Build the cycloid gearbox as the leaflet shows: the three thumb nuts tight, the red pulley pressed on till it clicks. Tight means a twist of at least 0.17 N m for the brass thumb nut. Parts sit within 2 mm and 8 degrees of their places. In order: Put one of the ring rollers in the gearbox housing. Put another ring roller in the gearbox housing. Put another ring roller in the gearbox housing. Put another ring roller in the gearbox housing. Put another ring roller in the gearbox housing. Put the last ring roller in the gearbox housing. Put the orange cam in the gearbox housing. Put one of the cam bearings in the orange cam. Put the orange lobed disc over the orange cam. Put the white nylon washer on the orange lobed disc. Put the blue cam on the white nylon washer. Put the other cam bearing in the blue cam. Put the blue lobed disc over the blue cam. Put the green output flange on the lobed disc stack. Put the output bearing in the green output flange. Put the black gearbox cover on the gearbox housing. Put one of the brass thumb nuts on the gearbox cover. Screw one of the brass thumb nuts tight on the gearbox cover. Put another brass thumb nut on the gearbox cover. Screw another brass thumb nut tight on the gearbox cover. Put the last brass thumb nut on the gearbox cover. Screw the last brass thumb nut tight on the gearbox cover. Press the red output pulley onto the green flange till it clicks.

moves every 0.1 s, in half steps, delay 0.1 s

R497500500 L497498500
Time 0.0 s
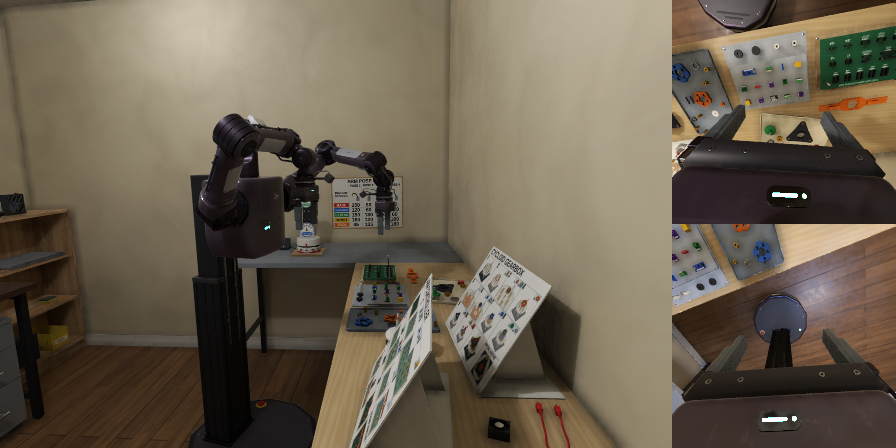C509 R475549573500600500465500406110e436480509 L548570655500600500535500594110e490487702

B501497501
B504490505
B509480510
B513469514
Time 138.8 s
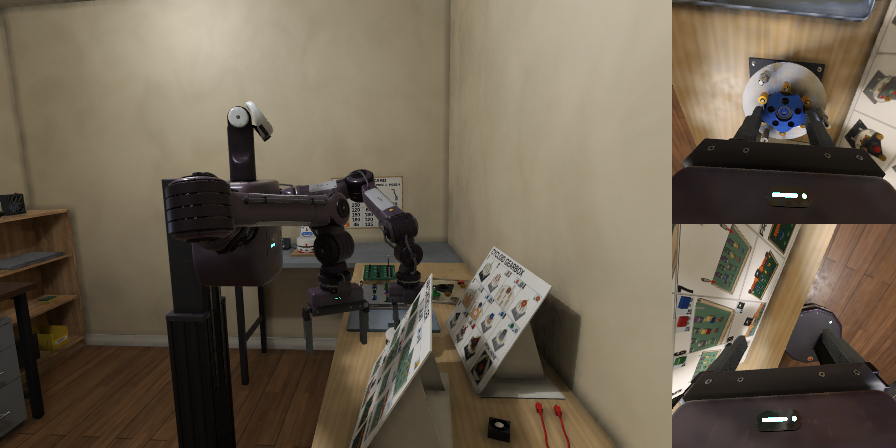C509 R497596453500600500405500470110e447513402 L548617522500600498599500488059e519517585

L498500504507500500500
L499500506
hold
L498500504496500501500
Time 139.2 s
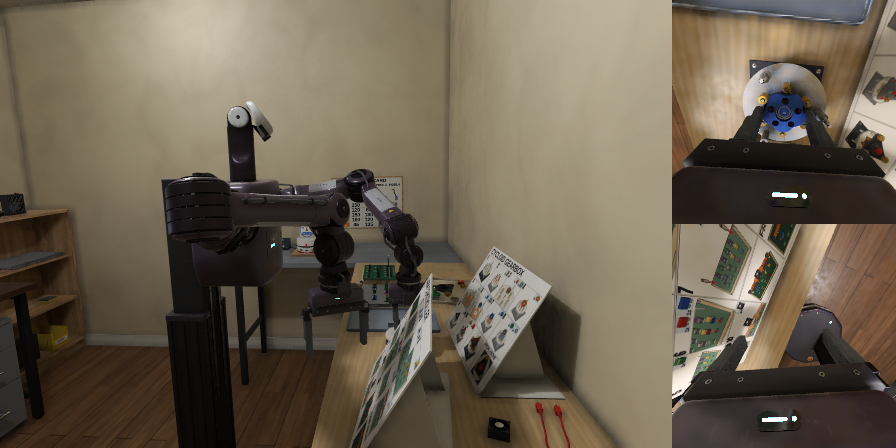C509 R497596453500600500405500470110e446513402 L548617522500600503599500488059e519517582

hold
L497500500496500501500
hold
hold
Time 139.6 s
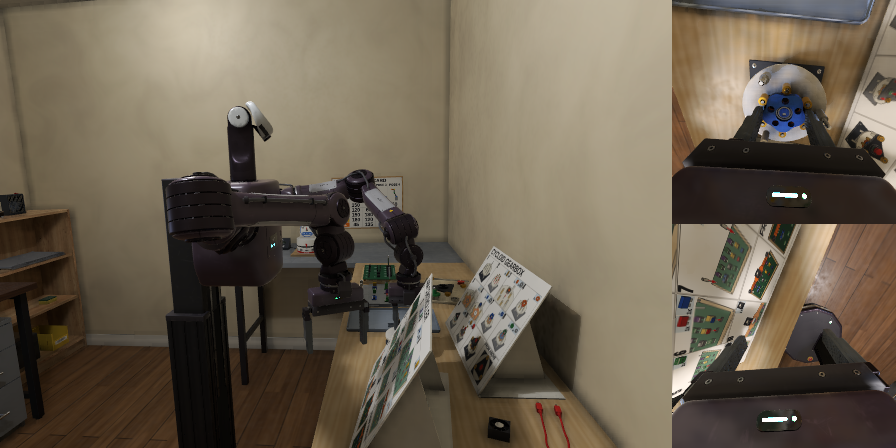C509 R497596453500600500405500470110e447513402 L548617522500600500599500488059e519518584

hold
hold
L498502501
L498504501
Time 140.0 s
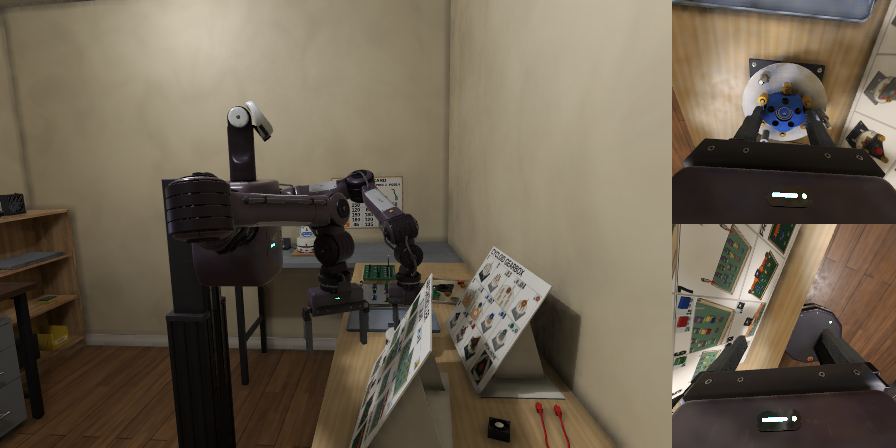C509 R497596453500600500405500470110e446513402 L548617522500600500599500488059e519518584

hold
L498500501
hold
hold
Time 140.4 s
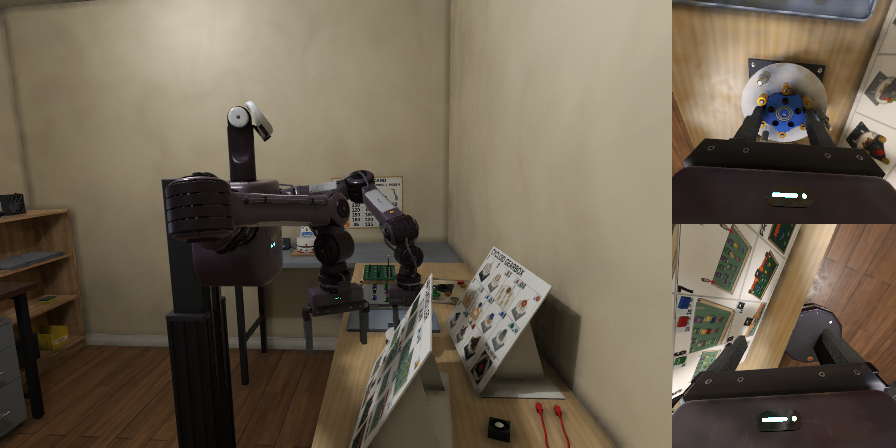C509 R497596453500600500405500470110e447513402 L548618522500600500599500488059e519518584

R495502506504502499500 L498500501500500500514
R492508513510506500500 L498496501500500500506
R487514516516510501500 L497476502
R484518519520514501500 L498450504499500498490e493466505
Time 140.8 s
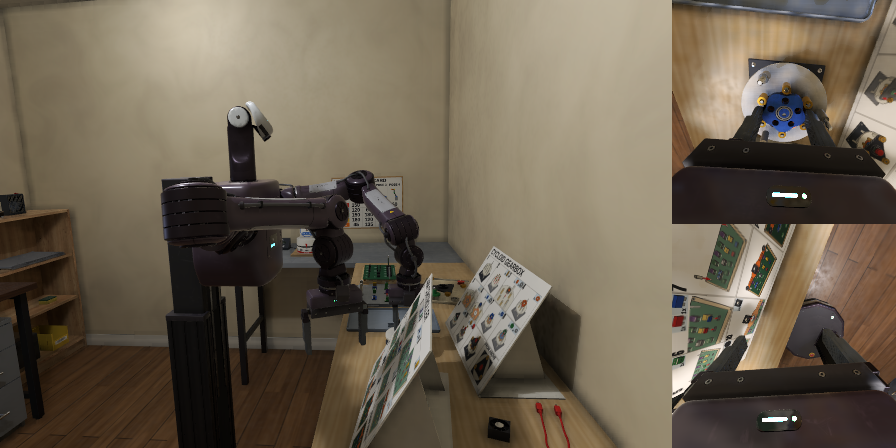C509 R496597455500600505404501473110e445515402 L548617521500600500599500488067e519518583

R477520516523520501500 L498424518500500500461e489452520
R473522507526528501500 L499412540
R467522492523536501500 L500442576500500500500
R459522473518540502500e399578510 L500482608
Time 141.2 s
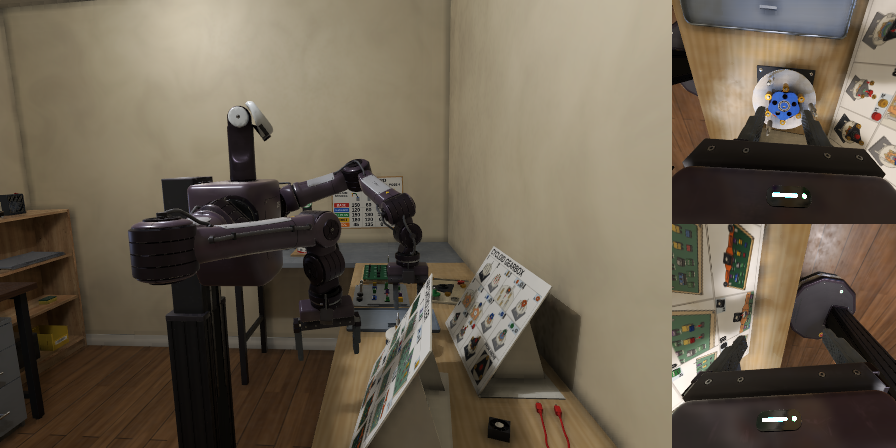C509 R492602456501597523400503491110e433528399 L548601527500600500599500488045e517509589

R452520456511542505500e393546522 L500504620
R439520435505548507500e384520533 L500506618
R429512421497546507500e389492540 L499506613
R421506414490542510500e402468542 L500506610
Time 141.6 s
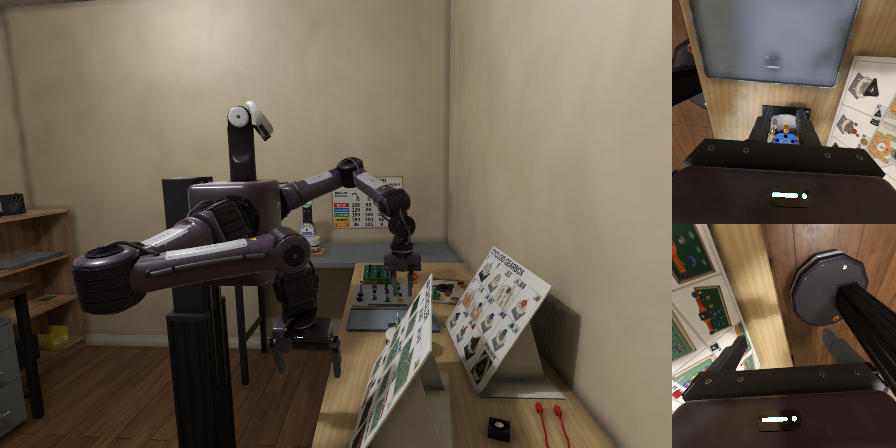C509 R481607445507595529403500525110e408540404 L548602553500600500599500488034e512507610

R414496409484540512500e414452544 L501506615
R409488410479538512500e421436551 L500506620
R411480416478532513500e442424549 L500506625
R419474427478526513500e458418545 L502506624
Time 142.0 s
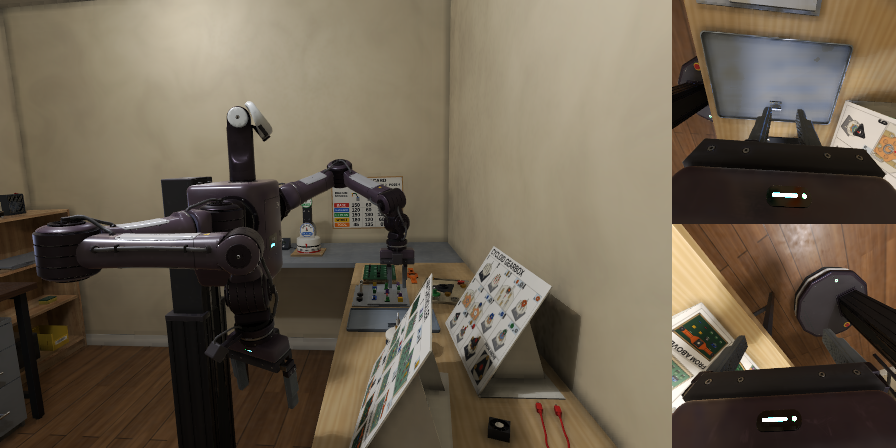C509 R461605424506599515415497553110e387530415 L548603578500600500599500488034e503508628

R438474444480518509500e478430538 L502508624
R459480463485510506500e488444528 L501508622
R477488482491506504500e496464515 L499506613
R491496494 L500504600
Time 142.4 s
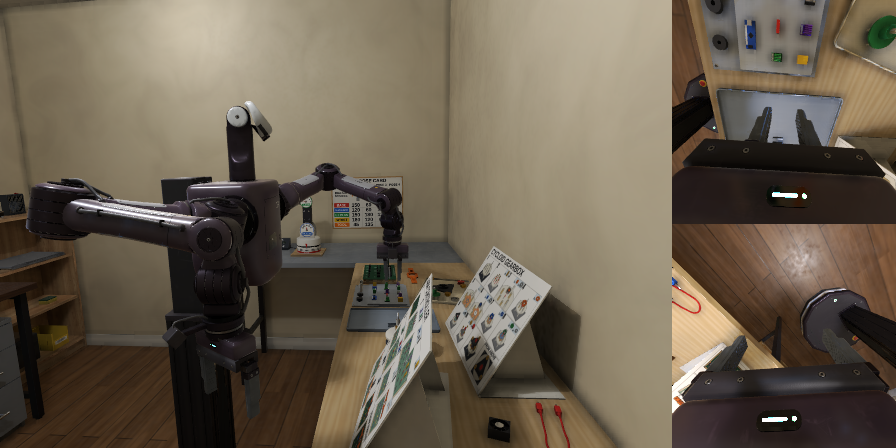C509 R450601413501600501422500563110e379515424 L548605605500600499599500488034e491511642

L500504579
L500502552
L500500527
L498498511
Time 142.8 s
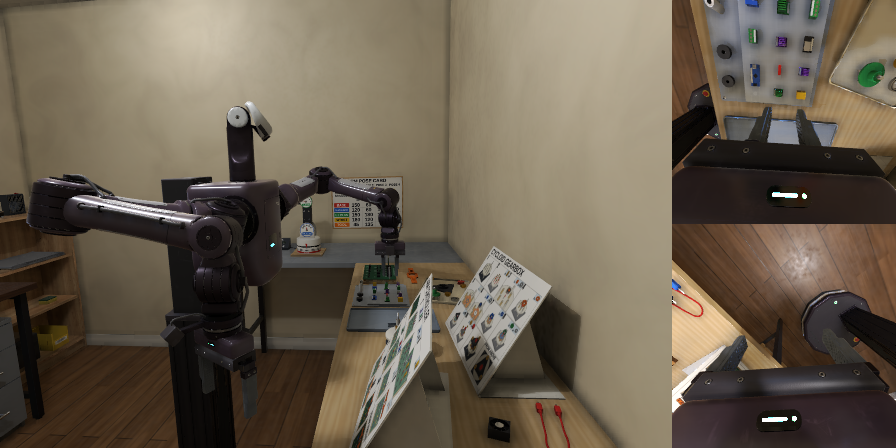C509 R449600412500600500423500564110e379513425 L548606621500600499599500488034e484515649

hold
hold
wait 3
R499500498
hold
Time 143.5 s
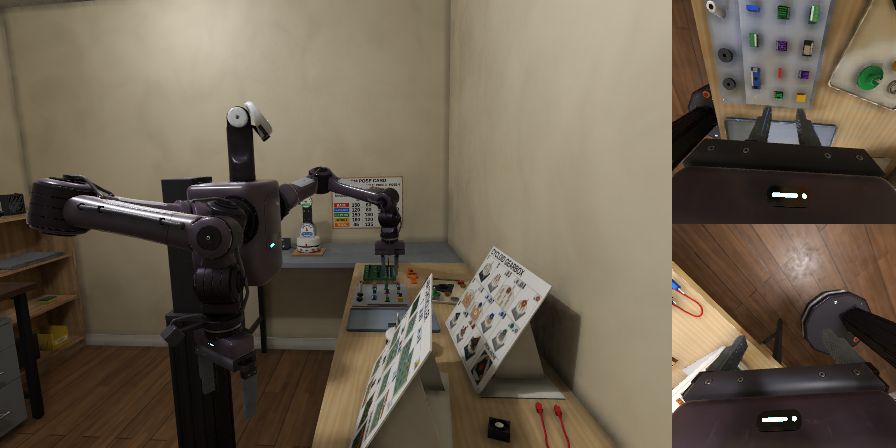C509 R449600412500600500423500564110e379513425 L548606621500600500599500488034e483515649

hold
hold
B502504497
B509513491
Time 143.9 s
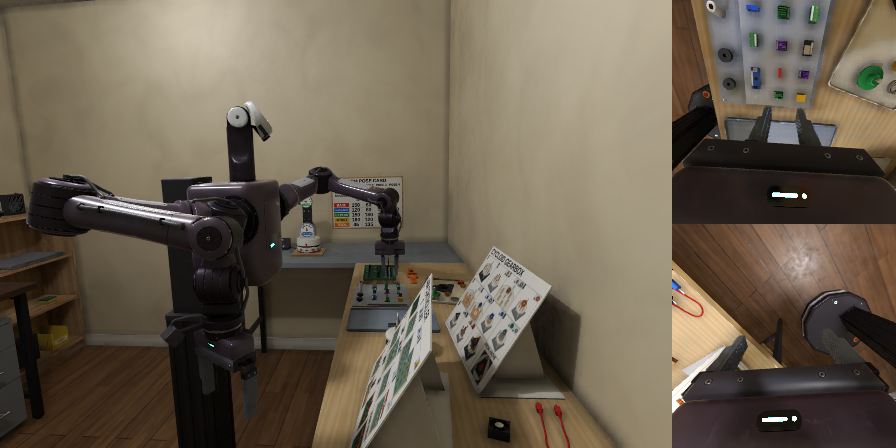C509 R449601412500600500423500564110e379513425 L548606621500600500599500488034e483515649

B518525482
L505506507 B525536474
B530543469
B533546467
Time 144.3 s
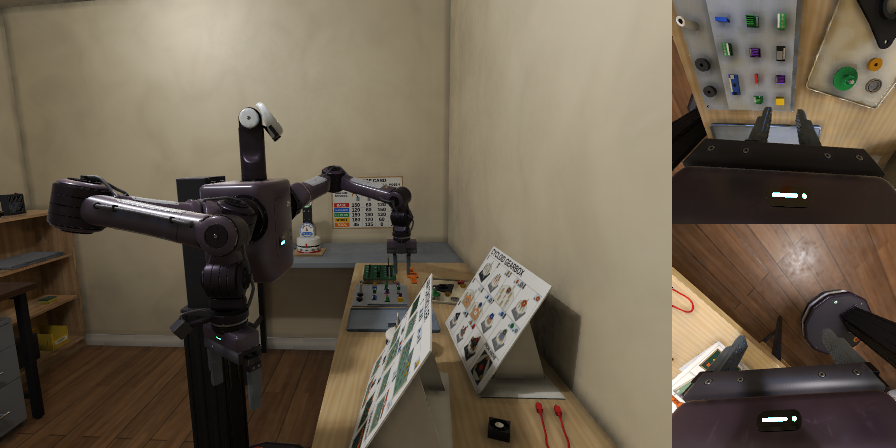C509 R451601422500600500427500568110e382513436 L563606624500600500598500482034e497515654

B533546467
B529541470
B523533475
B516522483
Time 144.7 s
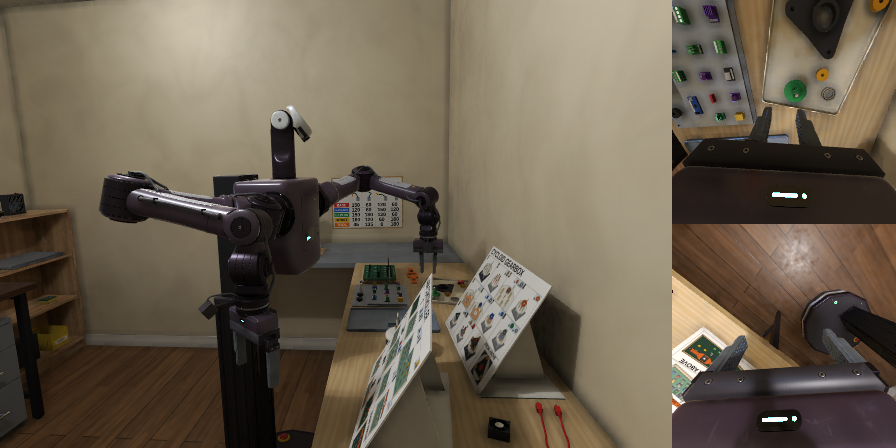C509 R458600437500600500434500575110e389513458 L589607628500600500596500473034e526515664

B507510492
hold
R492502496
hold
